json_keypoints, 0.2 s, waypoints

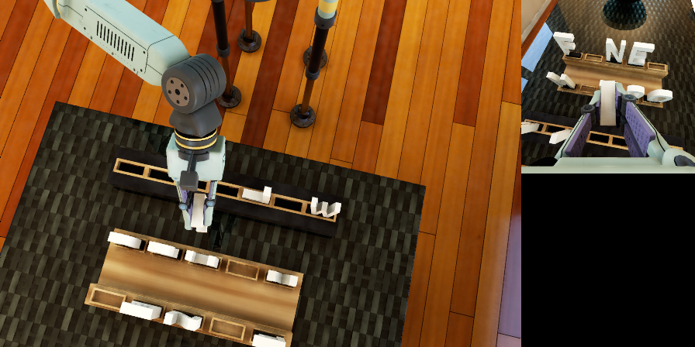R 692 26 936, 63 13 -76, 20 -98 0, 17. Base. Camera 784 156 1745, -23 -6 -97, -27 96 1
{"arm": {"points": [616.1, 10.5, 1027.8, 688.4, 44.1, 936.2, 695.7, 8.1, 936.2]}, "base": [0.0, 0.0, 0.000]}

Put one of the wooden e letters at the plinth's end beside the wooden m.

{"arm": {"points": [607.5, 2.6, 1031.0, 684.2, 14.3, 938.9, 684.7, -5.7, 938.9]}, "base": [-0.2, 0.2, 0.000]}
